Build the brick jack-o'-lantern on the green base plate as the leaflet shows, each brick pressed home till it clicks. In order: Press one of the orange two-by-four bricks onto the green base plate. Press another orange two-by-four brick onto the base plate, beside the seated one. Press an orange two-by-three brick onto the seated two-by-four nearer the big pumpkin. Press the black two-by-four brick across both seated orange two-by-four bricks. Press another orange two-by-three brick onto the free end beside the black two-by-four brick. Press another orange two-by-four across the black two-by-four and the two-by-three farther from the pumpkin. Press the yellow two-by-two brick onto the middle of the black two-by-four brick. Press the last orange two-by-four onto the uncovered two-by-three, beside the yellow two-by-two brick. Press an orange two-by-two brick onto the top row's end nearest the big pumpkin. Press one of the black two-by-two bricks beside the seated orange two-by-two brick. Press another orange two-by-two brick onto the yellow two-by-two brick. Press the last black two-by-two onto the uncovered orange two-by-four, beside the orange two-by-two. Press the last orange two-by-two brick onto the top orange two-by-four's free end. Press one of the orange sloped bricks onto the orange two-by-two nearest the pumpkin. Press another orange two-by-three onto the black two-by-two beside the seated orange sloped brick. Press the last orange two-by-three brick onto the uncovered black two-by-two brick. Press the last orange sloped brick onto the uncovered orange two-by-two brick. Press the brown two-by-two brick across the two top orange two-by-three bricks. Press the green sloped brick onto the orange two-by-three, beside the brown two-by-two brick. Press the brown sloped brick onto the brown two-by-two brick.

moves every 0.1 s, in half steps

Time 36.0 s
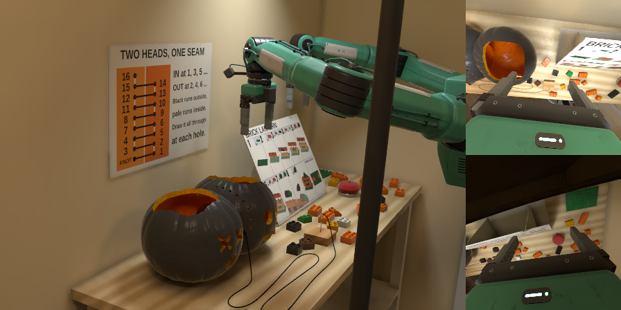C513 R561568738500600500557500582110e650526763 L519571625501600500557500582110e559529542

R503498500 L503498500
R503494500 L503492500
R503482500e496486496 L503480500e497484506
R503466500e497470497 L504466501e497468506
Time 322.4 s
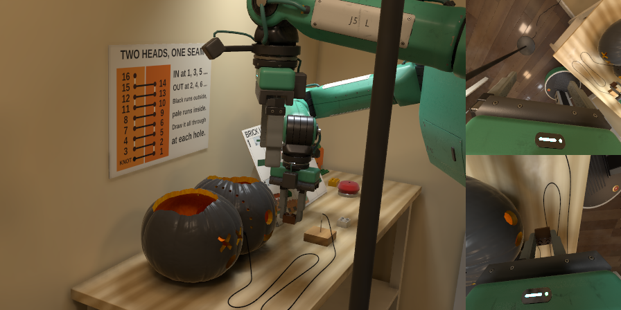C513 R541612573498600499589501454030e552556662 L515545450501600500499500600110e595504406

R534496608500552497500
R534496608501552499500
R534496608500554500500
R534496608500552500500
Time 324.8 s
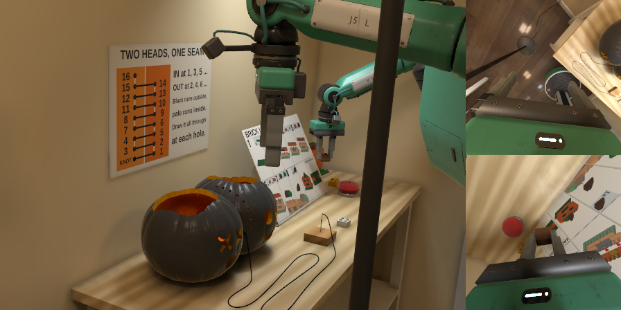C513 R584607713500600502403501476030e665509714 L515545451501600500499500600110e595504407

R537494605503552500500e524494492
R535494603503550500500
R534494605501550501500
R533496606500552500500
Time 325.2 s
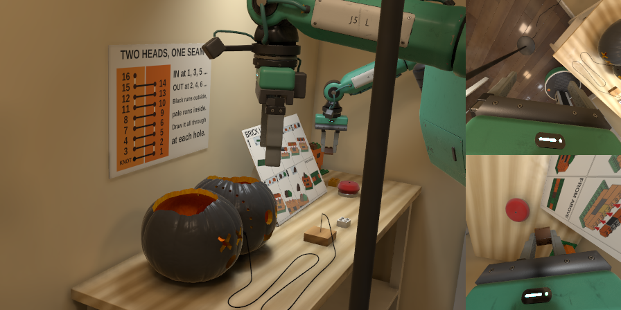C513 R591606737501600502401501516030e669508712 L515545451501600500499500600110e595504407

R527496606501552499500e489512506
R521494598503548500500e485514508
R512494560501530501500e490508505
hold
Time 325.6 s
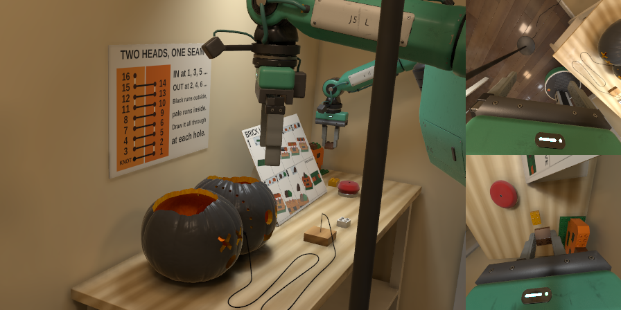C513 R595606754502600502410501543030e667510713 L515545451501600500499500600110e595504407

R501498499
R501498496501500499500
hold
R501498499
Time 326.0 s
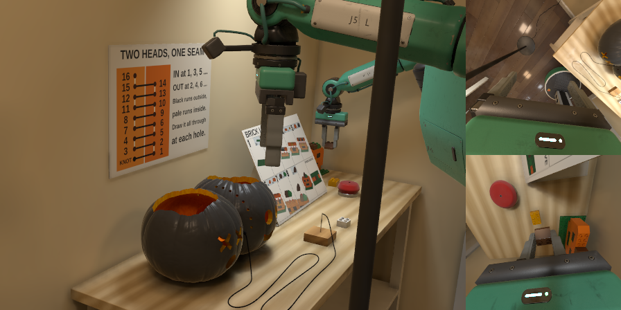C513 R595606754503600503410501543030e667510713 L515545451501600500499500600110e595504407

hold
hold
R503498497
hold
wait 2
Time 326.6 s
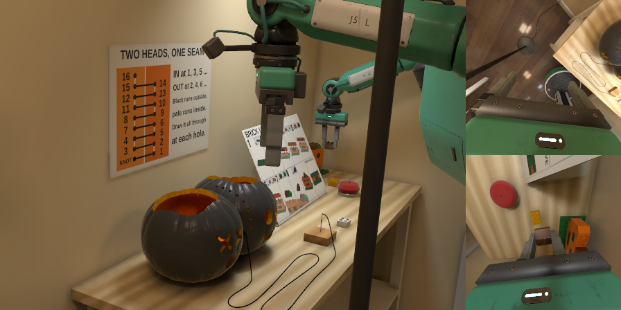C513 R595606753502600503410501543030e667510713 L515545451501600500499500600110e595504407

R503496532500516500500
R502494569500530500500
R491496590500524500500
R479498594
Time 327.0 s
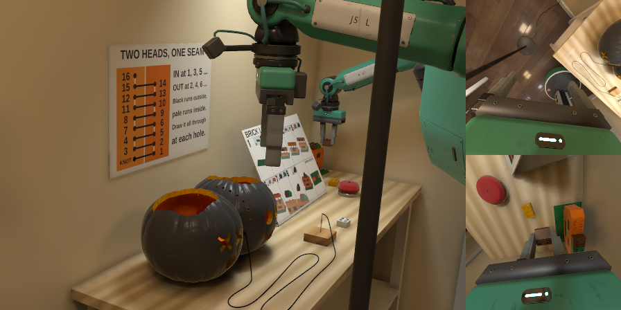C513 R594606766503600501417502556030e661513715 L515545451501600500499500600110e595504407

R467498589
R462498579
R469500561
R476502541
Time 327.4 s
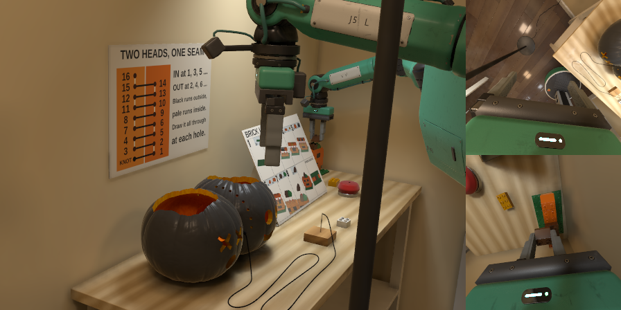C513 R586606784503600501418502557030e646521719 L515545451501600500499500600110e595504407

R490500520
hold
hold
hold
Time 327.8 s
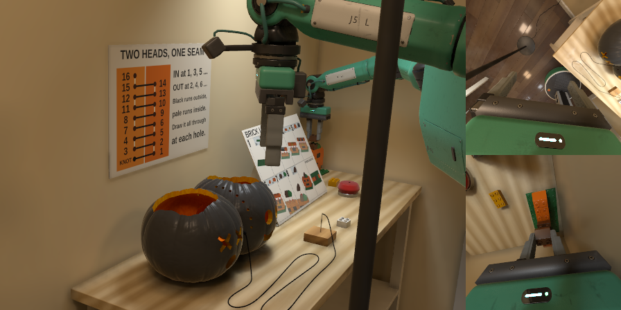C513 R585606787503600502417501556030e642523719 L515545451501600500499500600110e595504407

hold
hold
hold
hold
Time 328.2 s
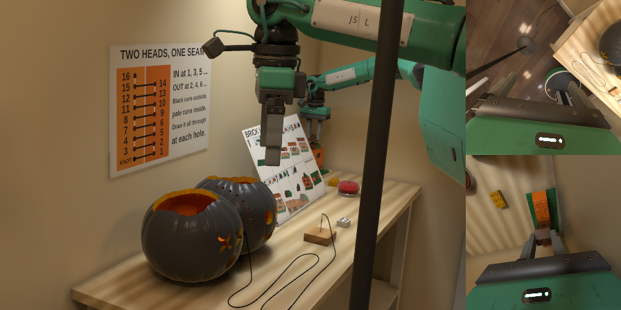C513 R585606786503600502417501556030e642523719 L515545451501600500499500600110e595504407

R497504500497500503500
R496512502496500504500
R497512500
R500506500499500501500
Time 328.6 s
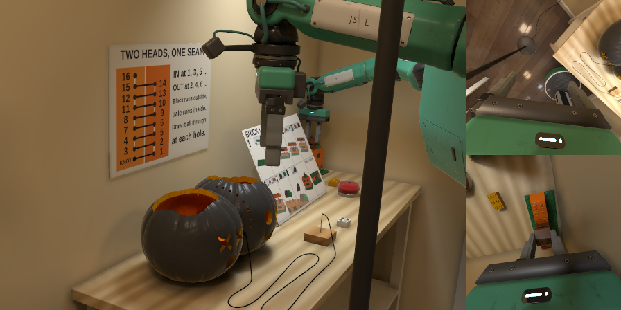C513 R584609787501600500417501556030e640524719 L515545451501600500499500600110e595504407

R501502499
R503504497
R503510497
R503518497
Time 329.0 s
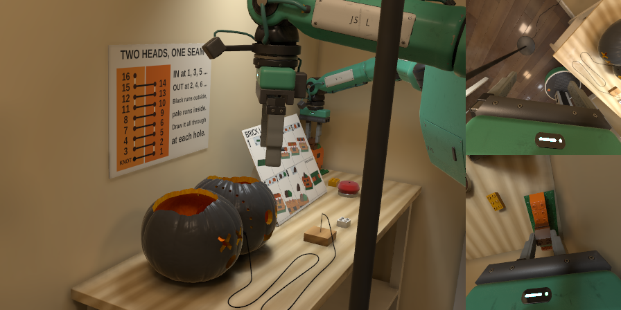C513 R584609787500600500418500557030e640525719 L515545450501600500499500600110e595504407

R501524499501500499500
R501532499
hold
hold
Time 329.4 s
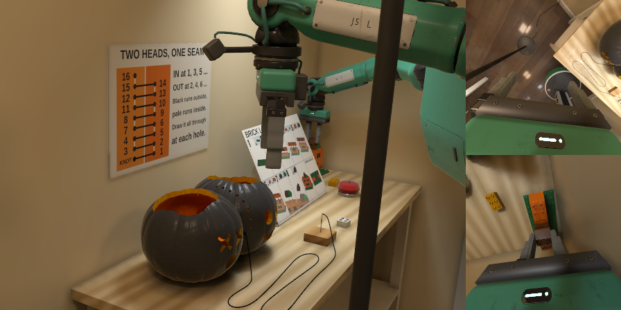C513 R584609787500600501418499557030e639525719 L515546450501600501499499600110e595504407

R500526497
R500520497
R501518499
hold
hold
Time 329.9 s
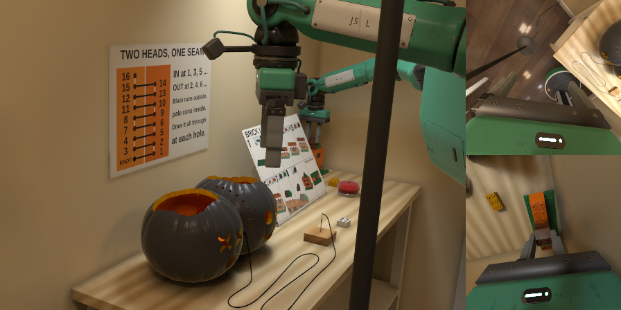C513 R584609787500600501418500557030e640525719 L515545450501600500499500600110e595504407

R501504499
R501492499
R503490497
R503492497499500501500
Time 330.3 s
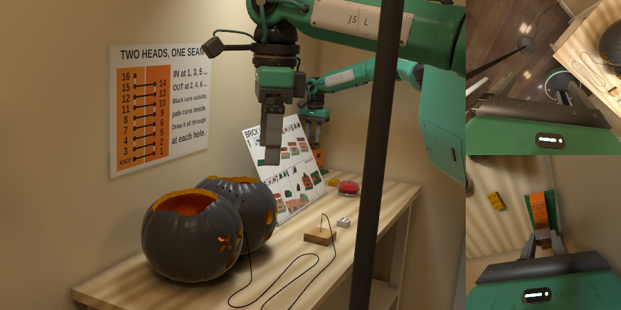C513 R584609787501600500418501557030e640524719 L515545451501600500499500600110e595504407

R503496497500500503500
hold
R503502497
R501504499
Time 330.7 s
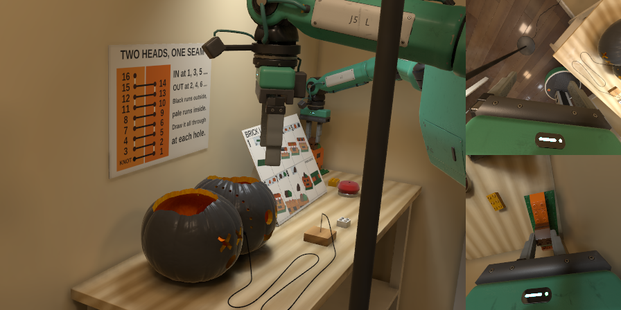C513 R584609787500600500418500557030e641524719 L515545451501600500499500600110e595504407

R501508499
R501512499
R503518497
R501524499
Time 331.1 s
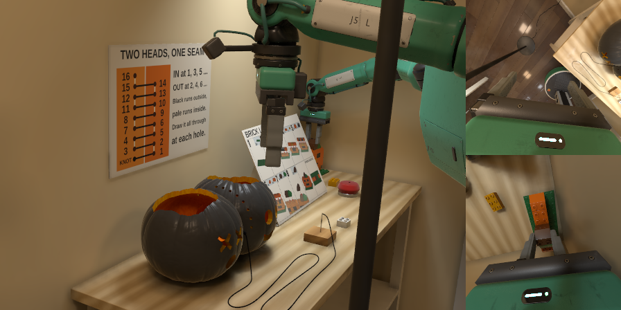C513 R584610787499600501418499557030e640524719 L515545450501600500499500600110e595504407

hold
hold
R501514499
R501508499
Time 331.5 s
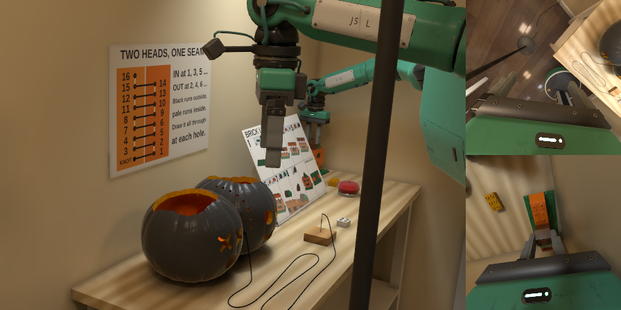C513 R584610787500600501418499557030e640525719 L515545450501600500499500600110e595504407

hold
hold
hold
R501500501500500500500
hold
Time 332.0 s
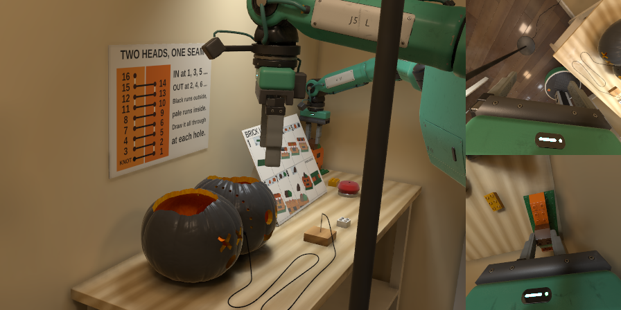C513 R584610787500600501418499557030e640524719 L515545451501600500499500600110e595504407

hold
hold
R501498499
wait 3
R501498499500500500519
hold
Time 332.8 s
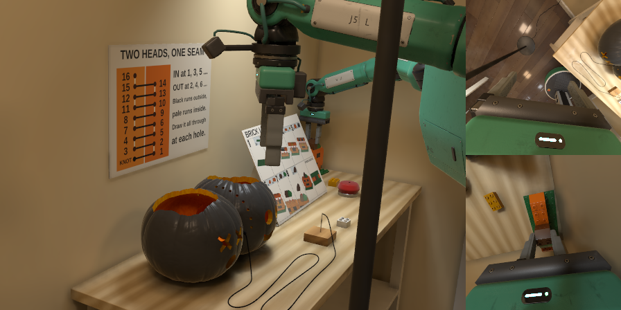C513 R584610787500600501418499557032e640524719 L515545451501600500499500600110e595504407

hold
hold
hold
R503496497
R504496496
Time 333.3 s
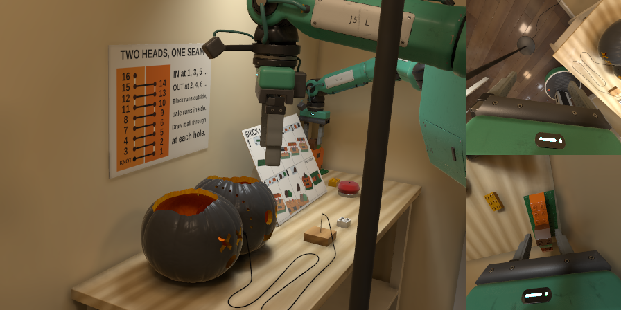C513 R584610787500600501418499557049e640524719 L515545451501600500499500600110e595504407

R505482494497500500500
R507462495
R528446485500500500500
R559442465
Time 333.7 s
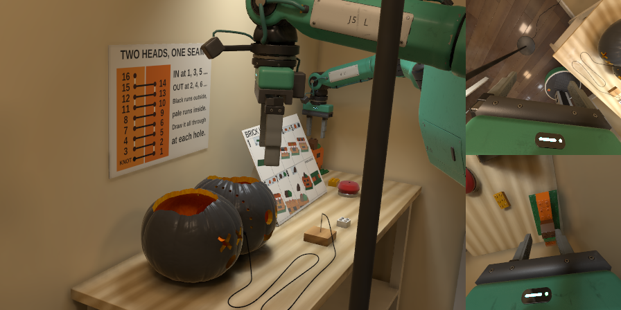C513 R588602785500600500418500557049e645521719 L515545451501600500499500600110e595504407

R579448453
R580460451e585450478
R566480460e568468479
R548498471
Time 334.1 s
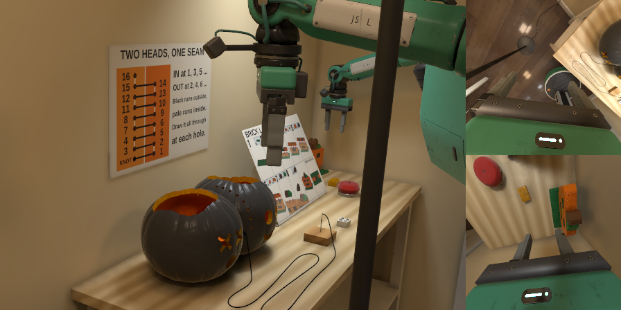C513 R603596776500600501418499557049e664510714 L515545451501600500499500600110e595504407

R526504483
R512502492
hold
hold
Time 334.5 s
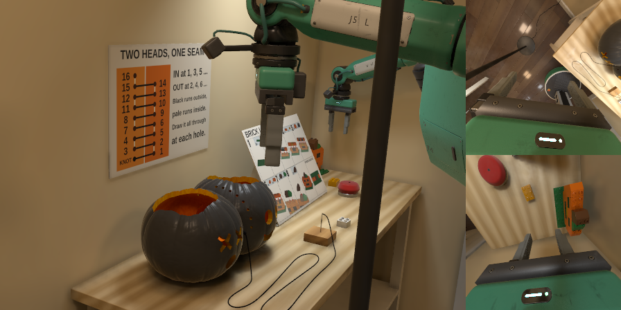C513 R605596774500600500418500557049e667508713 L515545451501600500499500600110e595504407

hold
hold
hold
hold
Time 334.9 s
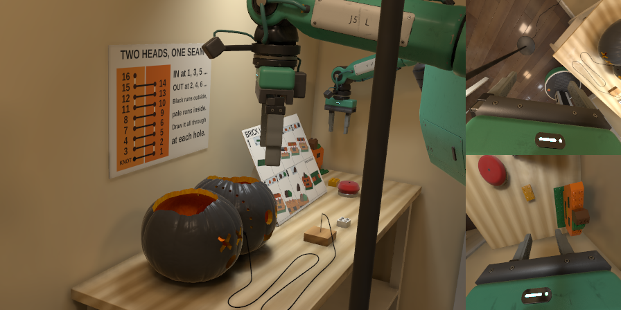C513 R606597774500600500418500557049e667508713 L515545451501600500499500600110e595504407

hold
hold
hold
hold
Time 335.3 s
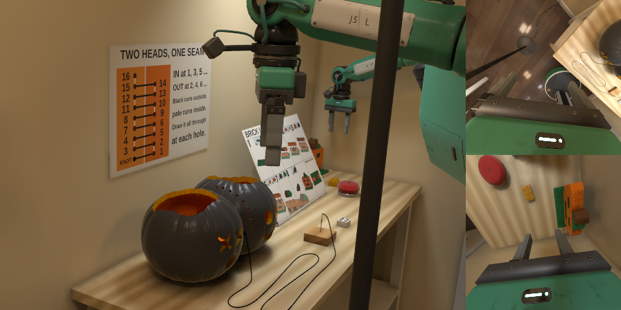C513 R606597774500600500418500557049e667508713 L515545451501600500499500600110e595504407

done
